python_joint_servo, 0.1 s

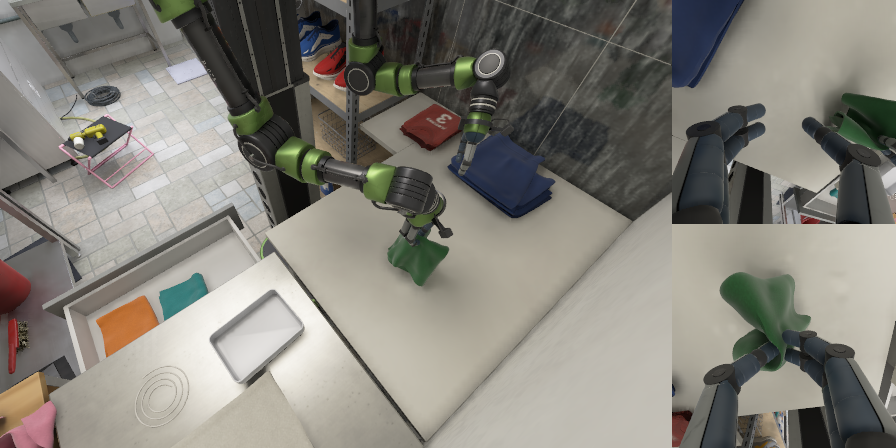R joints -23 15 86 35 -81 118, 530 35 1030, 1 0 -100, -9 -100 0, 2, tips 0 -13 144, 12 6 146, -12 6 146. L joints 23 -4 116 47 -95 112, 459 275 1083, 10 -11 -99, 56 -82 15, 40, tips 0 29 145, 12 -28 147, -12 -28 146. Torso joints 838. Base. Camera 757 -376 1710, -46 33 -82, 61 80 -2
right.servo_j([-0.396, 0.261, 1.498, 0.611, -1.410, 2.062])
right.gripper.move(0.002)
right.move_thumb(0.000, -0.013, 0.144)
right.move_index(0.012, 0.006, 0.146)
right.move_middle(-0.012, 0.006, 0.146)
left.servo_j([0.406, -0.075, 2.024, 0.825, -1.663, 1.961])
left.gripper.move(0.040)
left.move_thumb(0.000, 0.029, 0.145)
left.move_index(0.012, -0.028, 0.147)
left.move_middle(-0.012, -0.028, 0.146)
torso.move(0.838)
base.move(0.000, 0.000, 0.000)

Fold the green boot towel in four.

right.servo_j([-0.367, 0.212, 1.635, 0.616, -1.503, 2.086])
right.gripper.move(0.000)
right.move_thumb(0.000, 0.009, 0.133)
right.move_index(0.012, -0.011, 0.137)
right.move_middle(-0.012, -0.012, 0.136)
left.move_index(0.012, -0.029, 0.146)
